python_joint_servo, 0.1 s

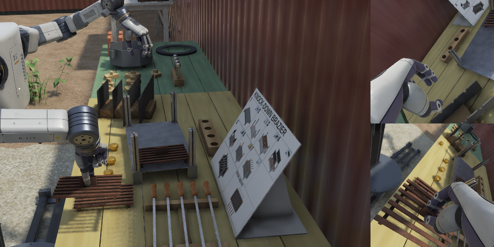R joints 57 95 -65 106 128 -77 -86, 363 -419 145, 0 0 -100, 0 100 0, 3, tips 16 37 124, 23 55 125, 7 55 126, -10 41 58, -21 40 53. L joints 77 70 -53 112 85 -78 15, 520 301 293, 0 0 -100, -91 42 0, 37, tips 15 -21 125, 24 -73 126, 7 -73 125, -10 -40 66, -21 -40 59. Torso joints 653. Base. Camera 501 -1454 732, 11 91 -39, 99 -12 -2
right.servo_j([0.990, 1.661, -1.133, 1.851, 2.227, -1.336, -1.502])
right.gripper.move(0.003)
right.move_thumb(0.016, 0.037, 0.124)
right.move_index(0.023, 0.055, 0.125)
right.move_middle(0.007, 0.055, 0.126)
right.move_ring(-0.010, 0.041, 0.058)
right.move_little(-0.021, 0.040, 0.053)
left.servo_j([1.338, 1.221, -0.929, 1.954, 1.484, -1.367, 0.270])
left.gripper.move(0.037)
left.move_thumb(0.015, -0.021, 0.125)
left.move_index(0.024, -0.073, 0.126)
left.move_middle(0.007, -0.073, 0.125)
left.move_ring(-0.010, -0.040, 0.066)
left.move_little(-0.021, -0.040, 0.059)
torso.move(0.653)
base.move(0.000, 0.000, 0.000)

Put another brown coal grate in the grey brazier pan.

right.servo_j([1.049, 1.615, -1.036, 1.898, 2.219, -1.410, -1.335])
right.gripper.move(0.000)
right.move_thumb(0.017, 0.058, 0.116)
right.move_index(0.022, 0.045, 0.121)
right.move_middle(0.005, 0.043, 0.120)
right.move_ring(-0.010, 0.042, 0.056)
right.move_little(-0.021, 0.041, 0.052)
left.servo_j([1.337, 1.223, -0.928, 1.954, 1.485, -1.365, 0.268])
left.move_thumb(0.015, -0.020, 0.125)
left.move_index(0.024, -0.074, 0.126)
